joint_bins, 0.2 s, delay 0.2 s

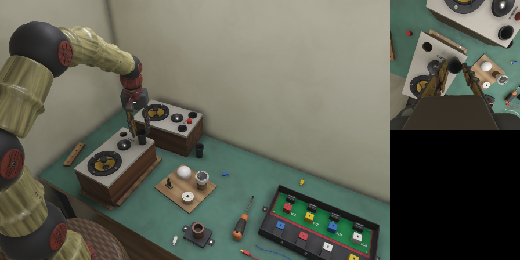R joints -23 0 56 72 -1 52 -13, 552 222 203, 1 0 -100, 60 -80 1, 40. Torso joints 272. Base. Camera -30 -477 954, 61 45 -65, 59 -81 0

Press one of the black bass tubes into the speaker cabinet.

128 132 131 127 128 122 128 54 128 128 128 128
